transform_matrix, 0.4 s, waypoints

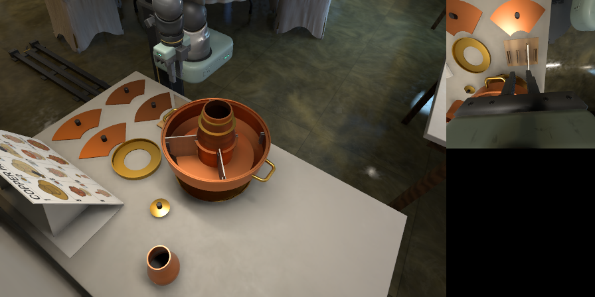R 211 -297 922, 0 1 -100, -1 100 1, 22. Base. Camera 709 -803 1456, -31 53 -79, 82 57 6
matrix: -1.000 -0.009 0.000 0.211 -0.009 1.000 0.008 -0.297 0.000 0.008 -1.000 0.922; gripper: 0.022
base: 0.000 0.000 0.000

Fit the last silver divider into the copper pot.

matrix: -1.000 0.005 0.001 0.195 0.005 1.000 0.008 -0.270 -0.001 0.008 -1.000 0.814
